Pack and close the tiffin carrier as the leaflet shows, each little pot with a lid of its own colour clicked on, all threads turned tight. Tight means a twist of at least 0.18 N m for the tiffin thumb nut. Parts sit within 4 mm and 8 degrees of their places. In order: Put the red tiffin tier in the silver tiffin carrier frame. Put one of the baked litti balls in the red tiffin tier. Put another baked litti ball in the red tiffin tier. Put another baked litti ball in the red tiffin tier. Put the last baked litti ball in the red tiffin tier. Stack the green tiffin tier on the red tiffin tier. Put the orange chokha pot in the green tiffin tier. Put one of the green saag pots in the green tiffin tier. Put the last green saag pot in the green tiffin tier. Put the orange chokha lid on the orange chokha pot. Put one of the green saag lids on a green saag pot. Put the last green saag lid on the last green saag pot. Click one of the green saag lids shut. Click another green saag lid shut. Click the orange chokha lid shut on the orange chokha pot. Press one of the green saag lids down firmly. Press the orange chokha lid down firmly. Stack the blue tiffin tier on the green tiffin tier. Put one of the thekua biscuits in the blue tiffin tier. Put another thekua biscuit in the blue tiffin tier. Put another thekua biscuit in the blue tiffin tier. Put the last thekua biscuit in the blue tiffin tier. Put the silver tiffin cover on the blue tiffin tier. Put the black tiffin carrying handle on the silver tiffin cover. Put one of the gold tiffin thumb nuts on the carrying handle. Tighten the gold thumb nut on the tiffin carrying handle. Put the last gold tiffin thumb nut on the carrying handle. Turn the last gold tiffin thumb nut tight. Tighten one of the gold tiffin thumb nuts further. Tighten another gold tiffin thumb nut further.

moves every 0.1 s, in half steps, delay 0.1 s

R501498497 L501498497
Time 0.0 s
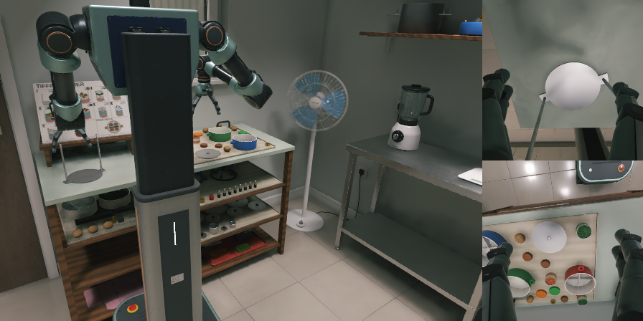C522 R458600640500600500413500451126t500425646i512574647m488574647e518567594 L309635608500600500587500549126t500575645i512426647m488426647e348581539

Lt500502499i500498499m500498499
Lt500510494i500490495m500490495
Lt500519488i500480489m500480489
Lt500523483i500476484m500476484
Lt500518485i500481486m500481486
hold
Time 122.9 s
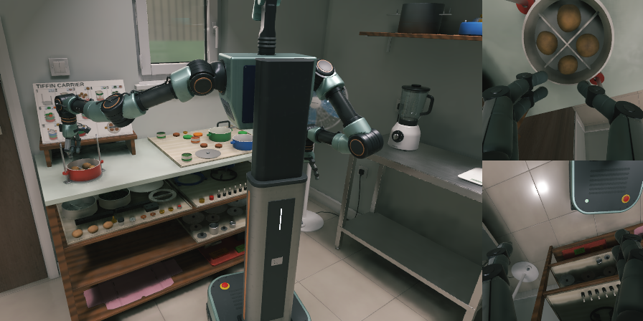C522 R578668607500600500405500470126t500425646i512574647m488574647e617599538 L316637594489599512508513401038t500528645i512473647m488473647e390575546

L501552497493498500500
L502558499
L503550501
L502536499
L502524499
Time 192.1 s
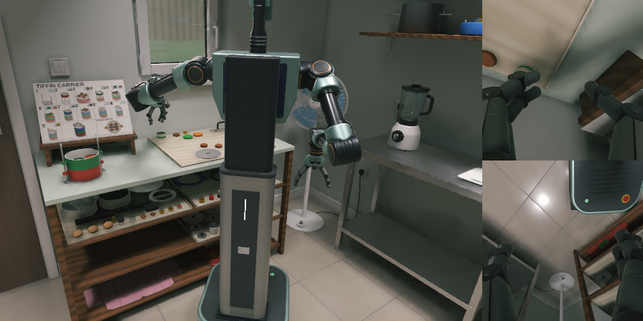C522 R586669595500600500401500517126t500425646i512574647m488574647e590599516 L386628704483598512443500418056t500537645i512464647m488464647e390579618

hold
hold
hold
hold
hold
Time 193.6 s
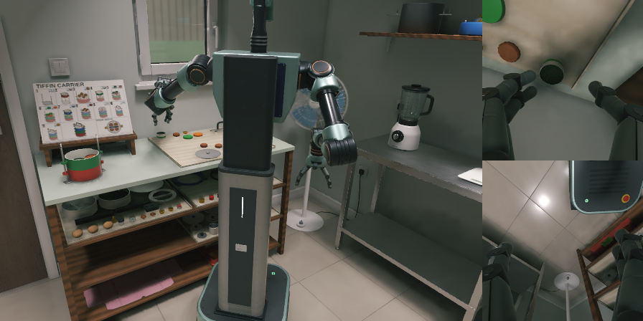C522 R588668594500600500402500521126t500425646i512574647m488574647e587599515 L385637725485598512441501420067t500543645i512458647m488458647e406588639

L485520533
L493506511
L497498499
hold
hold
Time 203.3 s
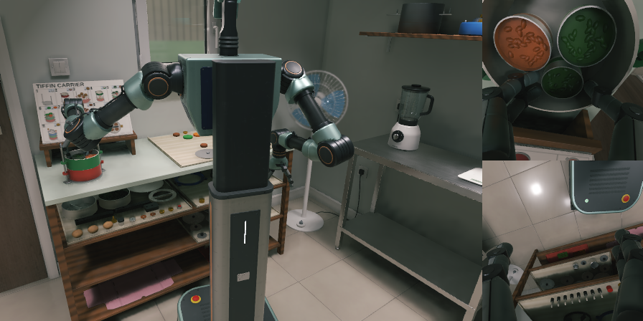C522 R544668585500600500405500469126t500425646i512574647m488574647e583599517 L318641601485598516428500430057t500538646i512463647m488464646e366591523

L502432499t500500499m500499500
L503428498t500499500m500501500
L502450499
L502480499
Lm500501500
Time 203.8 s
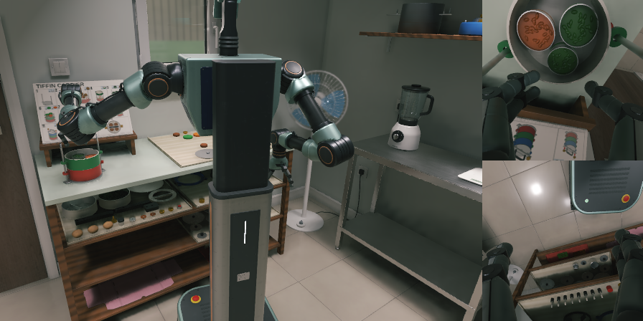C522 R544668585500600500405500469126t500425646i512574647m488574647e583599517 L318627601485598516428500430057t500537645i512463647m488463647e362585522

hold
hold
hold
L503490498t500495500i500505500m500505500
L503482498499500498500
Lt500495500i500505500m500505500
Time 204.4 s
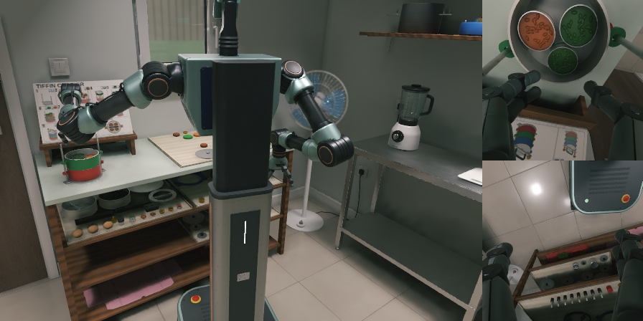C522 R544668585500600500405500469126t500425646i512574647m488574647e583599517 L318625601485598515428500430051t500534646i512466647m488466647e362584522

L503494501t500495500i500505500m500505500
Lt500495500i500505500m500505500
L502496499t500495500i500505500m500505500
Lt500495500i500505500m500505500
Lt500495500i500506500m500505500
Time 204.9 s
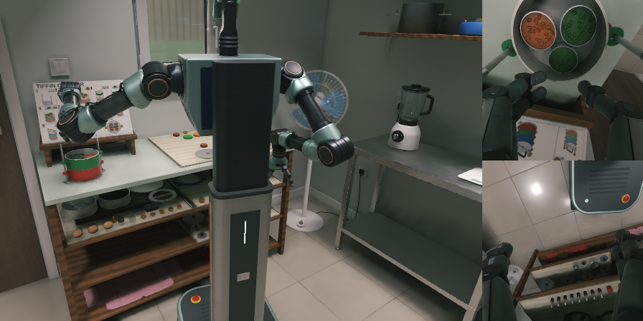C522 R544668585500600500405500469126t500425646i512574647m488574647e583599517 L318625601486598515428500430039t500528646i512472647m488472647e362584523

Lt500495500i500505500m500505500
Lt500495500i500506500m500505500
Lt500495500i500506500m500505500
Lt500495500i500506500m500505500
Lt500495500i500506500m500505500
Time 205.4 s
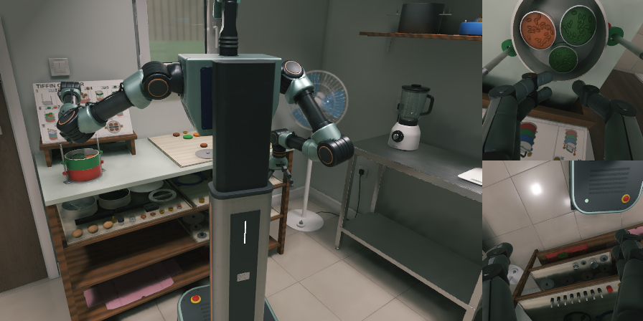C522 R544668585500600500405500469126t500425646i512574647m488574647e583599517 L318625601486598515428500430023t500520646i512481647m488479647e362584523

Lt500495500i500506500m500505500
Lt500495500i500506500m500505500
Lt500495500i500506500m500505500
Lt500495500i500506500m500505500
Lt500495500i500506500m500505500
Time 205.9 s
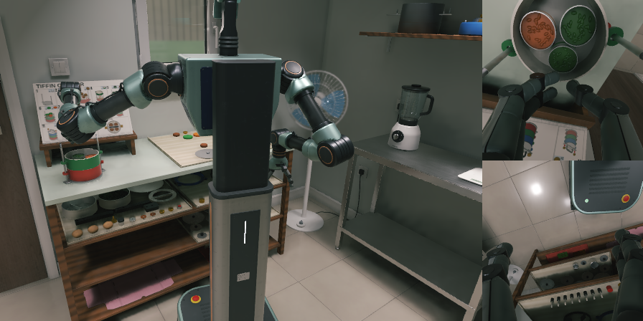C522 R544668585500600500405500469126t500425646i512574647m488574647e583599517 L318625601486598515428500430008t500513646i512489647m488486647e362584523

Lt500495500i500506500m500505500
Lt500495500m500505500
Lt500496500m500505500
Lt500496498i500504498m500503498
Lt500485492i500512494m500512495
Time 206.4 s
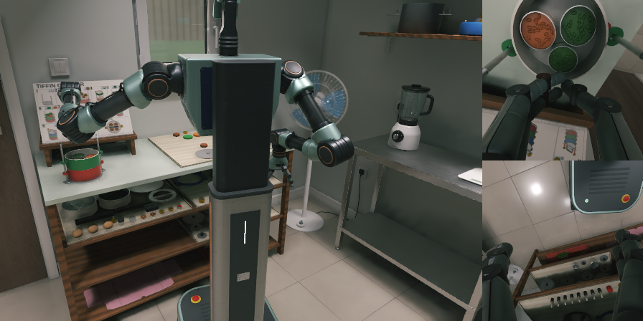C522 R544668585500600500405500469126t500425646i512574647m488574647e583599517 L318625601486598515428500430000t500506646i512495647m488493647e362584523

Lt500475484i500521488m500519489
Lt500474482i500522487m500521488
Lt500481488i500516491m500514492
L502502499498500497500t500489494i500510495m500509496
L502508499494500494500t500496498i500505498m500503499
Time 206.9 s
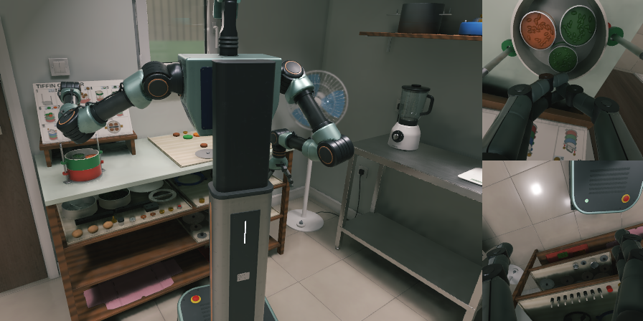C522 R544668585500600500405500469126t500425646i512574647m488574647e583599517 L318625601486598515428500430000t500500642i512499645m488498644e362584523

L500516500489500490500t500502500i500499500m500498501
L500522500485500486500t500503500i500498500m500497501
L503530501483500484500t500502500i500499500
L502534499486500488500
L502534499491500494500
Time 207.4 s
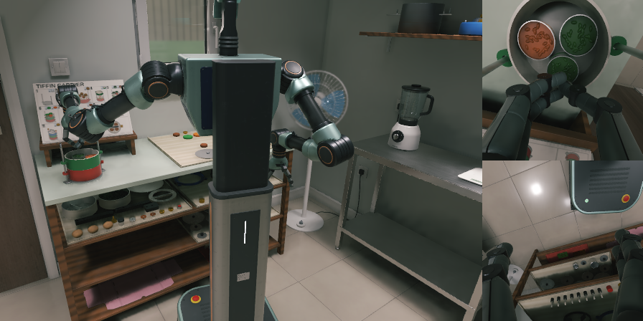C522 R544668586500600500405500469126t500425646i512574647m488574647e583599517 L318632601498600503428501430000t500504643i512497646m488495646e365588534

L502534499496500498500t500501500
L502530496i500499500
L503524498
L502514499m500501500
L502504499
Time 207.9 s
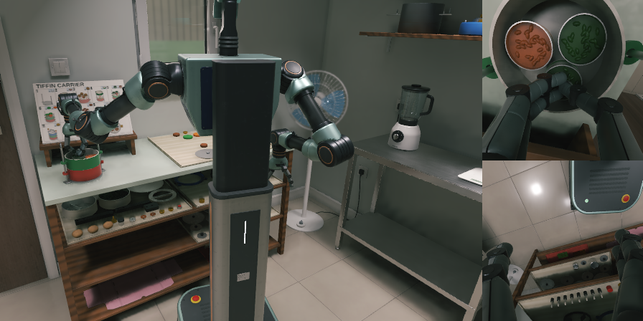C522 R544668585500600500405500469126t500425646i512574647m488574647e583599517 L318640601500600500428500431000t500504643i512497646m488494646e367590539

hold
hold
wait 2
L500498500
L497498502i500499501m500501500
L496498505
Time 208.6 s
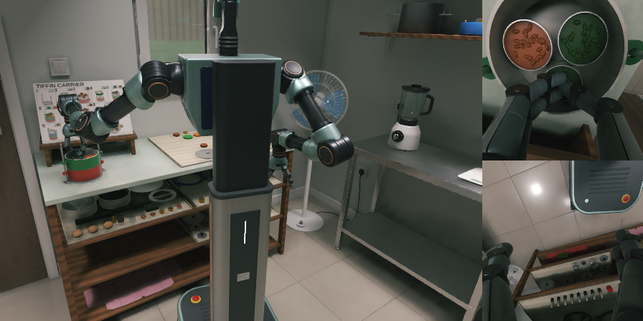C522 R544668585500600500405500469126t500425646i512574647m488574647e583599517 L318641601500600500428500430000t500504643i512497645m488495646e367591539

L495498508
L495498508
hold
Lt500501500
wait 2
L502474499
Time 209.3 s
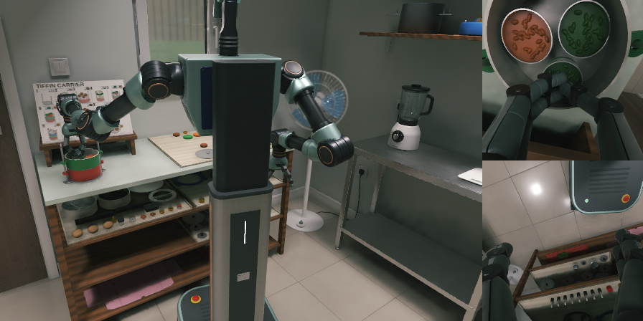C522 R544668585500600500405500469126t500425646i512574647m488574647e583599517 L316641602500600500428500430000t500505643i512497646m488496646e368590542

L502448499
L501428497
L502428496
L503452498
L502482499t500499501
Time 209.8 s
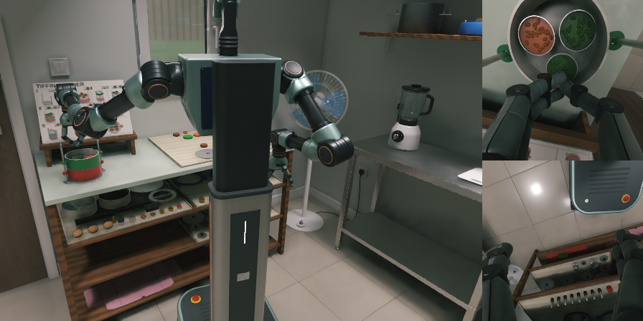C522 R544668585500600500405500469126t500425646i512574647m488574647e583599517 L316626602500600501428500430000t500505643i512496646m488496646e365586541

Li500501500
hold
hold
hold
L521494485500484500500t500503500i500497500m500497500
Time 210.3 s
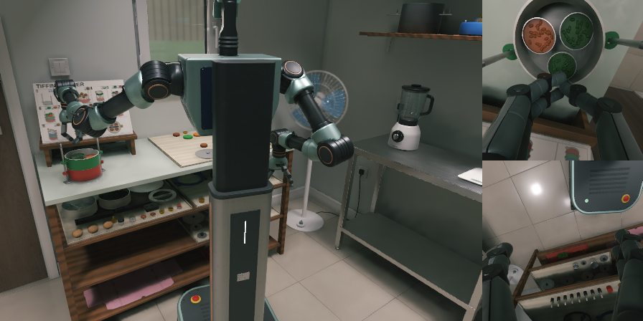C522 R544668586500600500405500469126t500425646i512574647m488574647e583599517 L316626602500600500428500430000t500505644i512496647m488495646e365586542

L539492472500466500500t500519502i500481502m500482502
L554492462501454502500t500534502i500469502m500469502
L567492460503444501500t500537501i500466501m500466501
L573496463502440499500t500526499i500472498m500474499
L578498467501438497500i500484498
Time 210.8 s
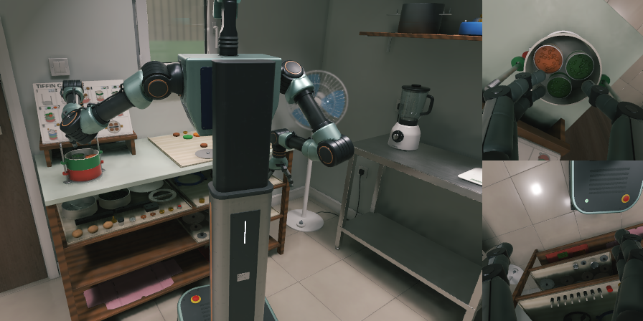C522 R544668585500600500405500469126t500425646i512574647m488574647e583599517 L329624594498600501460500409056t500539646i512466649m488465648e362586526

L581502472502436499500
L582504474502436499500t500501500
L584506477502434496500
L588506479502432496500
L586508483503434498500
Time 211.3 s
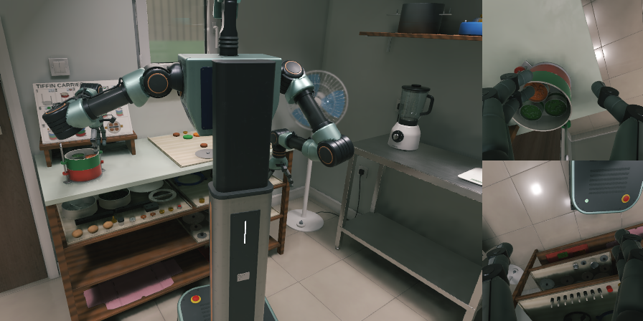C522 R544668585500600500405500469126t500425646i512574647m488574647e583599517 L351626587498600501519502402074t500547645i512455647m488455647e359576509

L585510486502436499500
L571510490501448497500
L548506494502464499500
L527502498502478499500
L509500499
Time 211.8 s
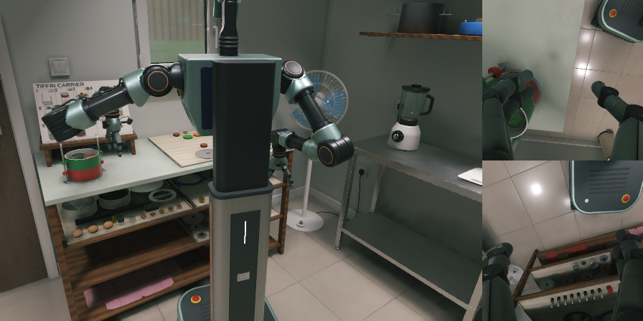C522 R544668585500600500405500469126t500425646i512574647m488574647e583599517 L369629584498600502561503421074t500546645i512455647m488455647e360577505

hold
hold
L502498499
hold
B503498494
B507496484
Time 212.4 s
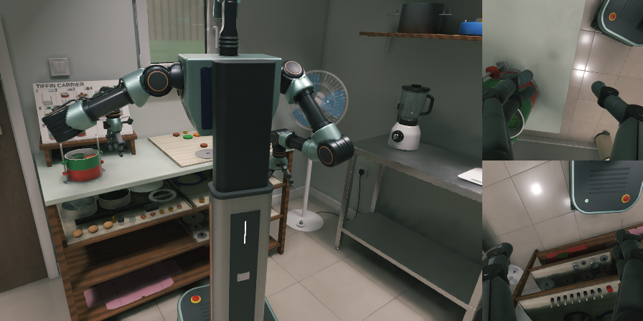C522 R544668585500600500405500469126t500425646i512574647m488574647e583599517 L369629584498600502562503422074t500546645i512455647m488455647e361577505

B512493472
B516489461
B520486452
B524484444
B527483436
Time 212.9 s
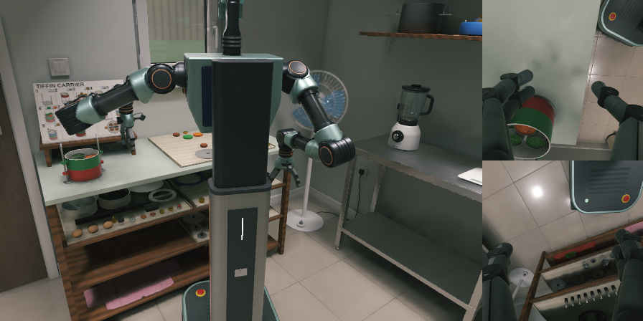C522 R553668587500600500402500480126t500425646i512574647m488574647e584599515 L379629606499600503552503415074t500546645i512455647m488455647e361577529

B529480429
B531479426
B532478423
B532478421
B532478423
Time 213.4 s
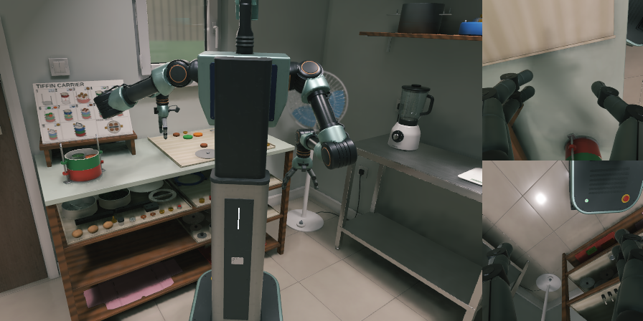C522 R576668587500600500401500510126t500425646i512574647m488574647e584599508 L415629657499600503525503403074t500546645i512455647m488455647e378577593

B531479427
B528480431
B526482435
B523485444
B519487454
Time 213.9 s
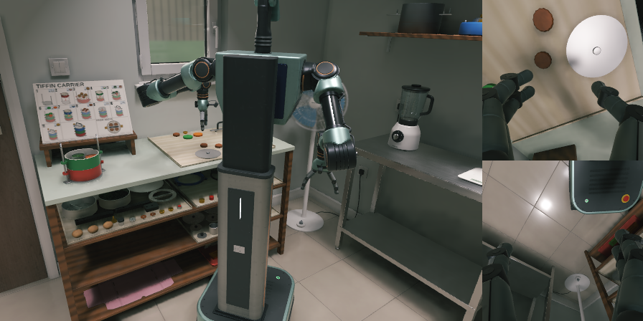C522 R594668582500600500406500534126t500425646i512574647m488574647e583599504 L456629689500600503501503400074t500546645i512455647m488455647e400577631

B516490463
B511494475
B506497487
hold
hold
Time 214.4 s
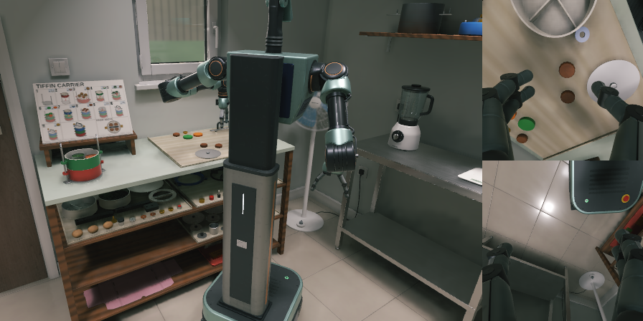C522 R603669578500600500411500545126t500425646i512574647m488574647e582599501 L479629701500600503488503401074t500546645i512455647m488455647e416577650

hold
hold
hold
L486504520
L465510542
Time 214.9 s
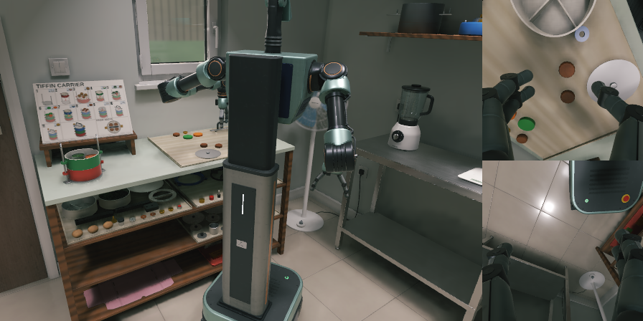C522 R602668578500600500411500545126t500425646i512574647m488574647e582599501 L478629700500600503489503401074t500546645i512455647m488455647e416577650

L445518564
L429524583
L421526594
L421526594
L423526593
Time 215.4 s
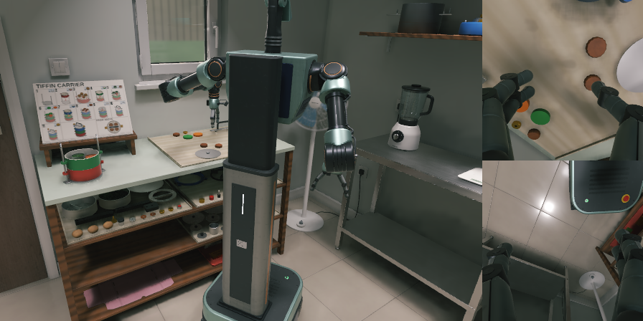C522 R602668578500600500411500545126t500425646i512574647m488574647e582599502 L460635722501600502489502401074t500546645i512455647m488455647e420581653

L423524593
L426524587
L432522581
L446518565
L461512547
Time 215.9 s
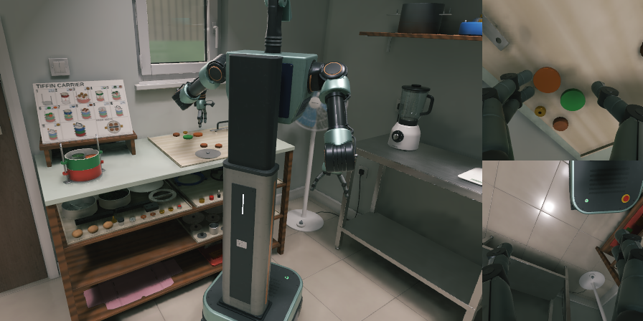C522 R602668578500600500411500545126t500425646i512574647m488574647e582599502 L442641744502600502489502401074t500546645i512455647m488455647e433587664

L478504525502500503500
L494498509
hold
hold
L499518498
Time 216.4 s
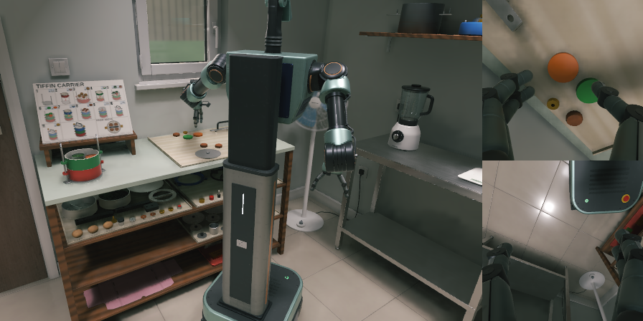C522 R602668578500600500411500545126t500425646i512574647m488574647e582599502 L436643751500600502489502401074t500546645i512455647m488455647e439586670

L497540499
L500556500
L500564500
L501556497
L501538497
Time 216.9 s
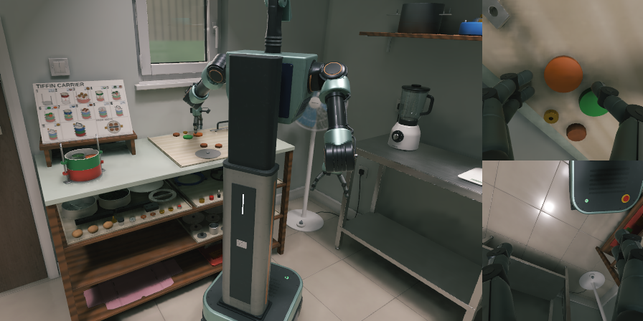C522 R602668578500600500411500545126t500425646i512574647m488574647e582599502 L436656751500600502489502401074t500546645i512455647m488455647e444588671

L501518497
hold
hold
hold
Lt500491500i500508500m500508500
Lt500488500i500512500m500512500
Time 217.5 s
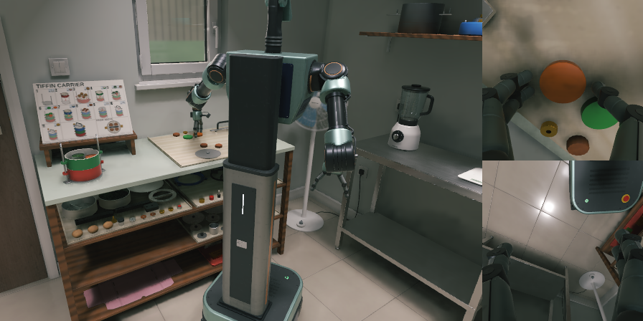C522 R602669578500600500411500545126t500425646i512574647m488574647e582599502 L436660751500600502489502401074t500546645i512455647m488455647e446589672

Lt500488500i500512500m500512500
L500504500t500496500i500502500m500502500
Lt500491499i500506499m500506499
Lt500486498i500509498m500509498
L500490500t500484498i500510498m500510498
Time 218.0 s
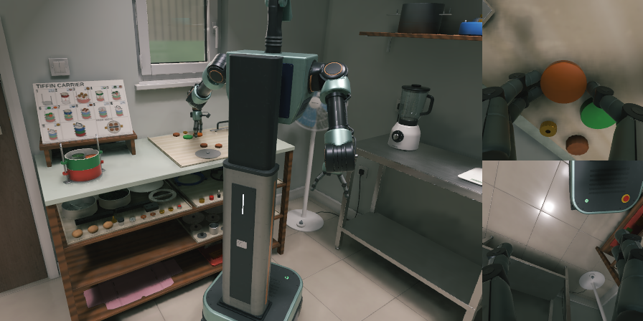C522 R602668578500600500411500545126t500425646i512574647m488574647e582599502 L436660751500600502489502401057t500539645i512465647m488466647e446588672

L500464500t500484497i500510498m500509498
L498428501503502501500i500511498m500510498
L499396498502504499500
L499374498500506500500
L497368499500508500500
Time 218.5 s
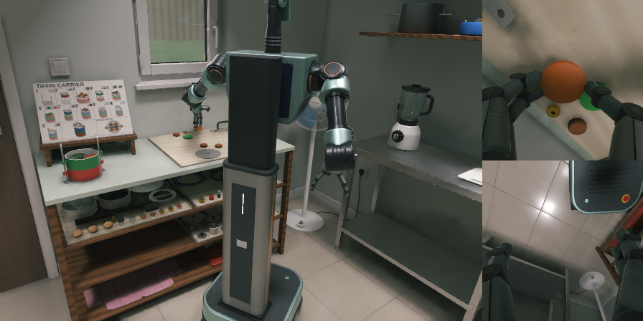C522 R602668578500600500411500545126t500425646i512574647m488574647e582599502 L435647751500600503487503401052t500536645i512466646m488468646e440586670

L498366501500508500500
L498372501500508500500
L499392498497508499500
L499416498
L501450497500502500500
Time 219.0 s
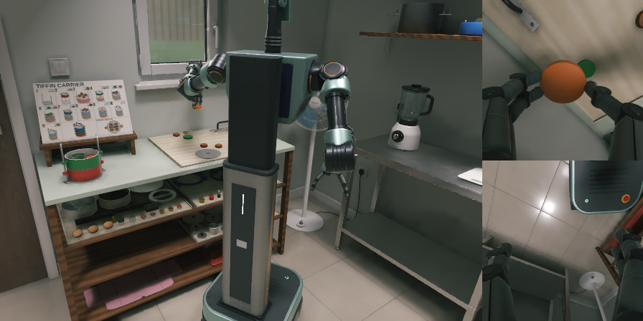C522 R602668578500600500411500545126t500425646i512574647m488574647e582599502 L435613752500600503480503402052t500536645i512466646m488468646e436576673

L501478497
hold
hold
hold
hold
hold
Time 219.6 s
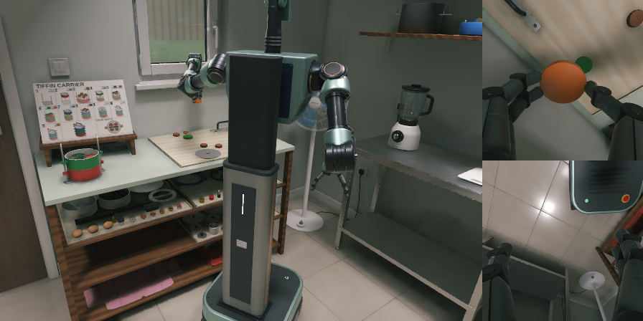C522 R602668578500600500411500545126t500425646i512574647m488574647e582599502 L435607752500600503479503402052t500536645i512466646m488468646e436574675

L502498496
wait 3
B499500502
B496500510
B493500522
B489499533
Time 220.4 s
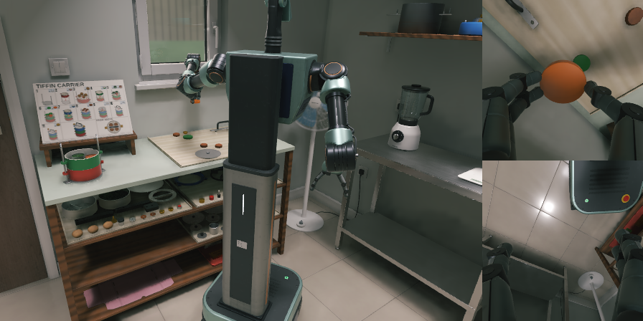C522 R602669579500600500409500542126t500425646i512574647m488574647e584599502 L429607748500600503482503402052t500536645i512466646m488468646e432574670

B485499543
B482499553
B480498562
B478498567
B476498572
